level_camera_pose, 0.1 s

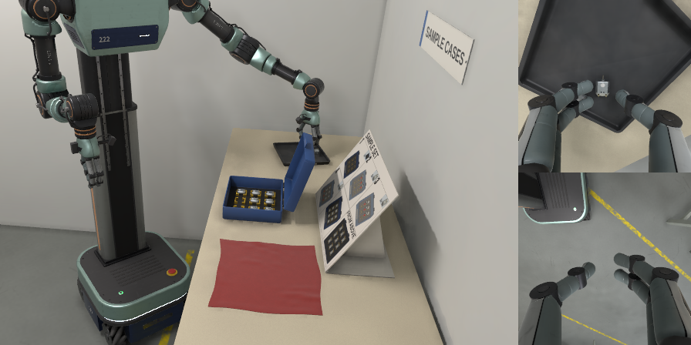R -469 718 1238, 0 100 0, 61 0 -79, 23, tips 0 -21 145, 12 20 147, -12 20 147. L 244 797 1765, 0 100 0, -67 0 74, 28, tips 0 23 145, 12 -23 147, -12 -22 147. Base. Camera 845, 3 47 88, 100 -5 0
R383679559500600500561500421023t500500500i500500500m500500500 L561699691500600500433500574028t500500500i500500500m500500500 B500500500

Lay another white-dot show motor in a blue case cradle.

L561703691500600500433500574028
